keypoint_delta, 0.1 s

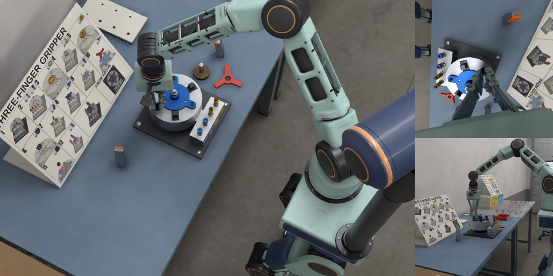R -122 1716 840, 0 100 0, -100 0 -7, 8. Base. Camera 1849, 1 92 39, 100 -1 0

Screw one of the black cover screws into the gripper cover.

R500501500490500490509500509 B500500500
